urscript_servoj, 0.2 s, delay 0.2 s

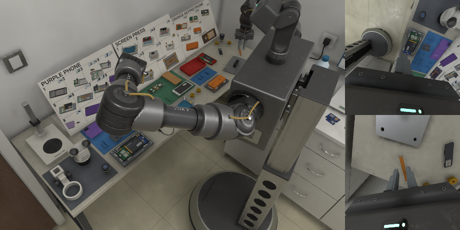R joints 90 77 -123 70 -60 11 -33, 375 -703 862, 0 0 -100, 87 49 0, 20. L joints 130 47 -124 123 -73 20 66, 439 332 1106, 0 0 -100, 100 -9 0, 0. Torso joints 788. Base. Camera -72 855 1967, 35 -56 -75, -85 -53 0
servoj([1.5744, 1.3414, -2.1388, 1.2186, -1.0388, 0.1888, -0.5832]) # right
rq_move(209) # right
servoj([2.2672, 0.8172, -2.1577, 2.1509, -1.2774, 0.3566, 1.1544]) # left
rq_move(255) # left
set_torso([0.788])
set_base([0.000, 0.000, 0.0000])

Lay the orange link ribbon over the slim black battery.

servoj([1.4986, 1.2870, -2.1486, 1.1179, -0.9699, 0.2500, -0.5968]) # right
set_base([0.000, 0.000, -0.0002])
